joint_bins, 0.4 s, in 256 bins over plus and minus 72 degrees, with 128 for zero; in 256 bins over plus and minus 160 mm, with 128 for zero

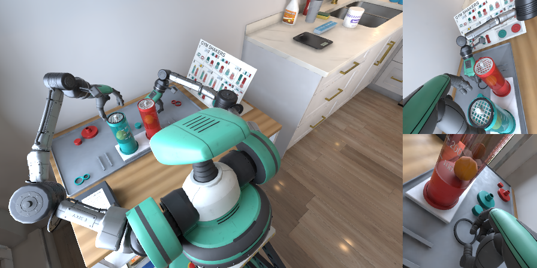R joints 111 25 -79 54 116 -82 -62, 673 -90 32, 0 -1 -100, -1 100 -1, 10, tips 17 29 107, 18 65 108, 6 43 74, -10 40 66, -22 39 60. L joints 135 43 -77 84 115 -84 -10, 566 113 258, -1 -2 -100, -50 87 -1, 76, tips 15 -1 124, 24 -92 126, 6 -92 126, -10 -40 66, -21 -39 59. Torso joints 84. Base. Camera -116 193 786, 53 -39 -75, -61 -79 -2

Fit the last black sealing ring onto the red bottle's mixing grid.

128 128 128 128 128 128 128 27 128 128 128 128 128 128 128 128 128 128 128 128 128 128 128 128 127 128 127 128 127 128 203 128 128 128 128 128 128 128 128 128 128 128 128 128 128 128 128 128 128 128
